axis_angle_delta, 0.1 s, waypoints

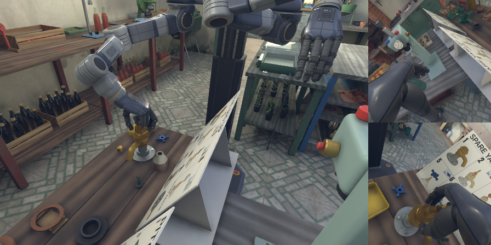R 543 -138 127, 0 0 -100, -50 87 1, 45, tips 15 17 124, 23 77 125, 6 77 125, -10 40 66, -21 39 59. L 422 293 374, 0 0 -100, -100 0 0, 96, tips 15 12 123, 21 -106 124, 4 -106 125, -13 -107 122, -28 -104 102. Base. Camera 1022 224 546, -76 -32 -56, -41 91 4

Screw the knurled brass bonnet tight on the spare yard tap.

right position: 0.1 0.0 -0.1; rotation: -0.82 -0.09 -0.57 0.1; gripper: 4.6; thumb: -0.1 -0.1 0.0; index: 0.0 0.0 0.0; middle: 0.0 0.0 0.0; ring: 0.0 0.0 0.0; little: 0.1 0.0 0.0
left position: 0.0 0.0 0.0
base: 0.0 0.0 0.0
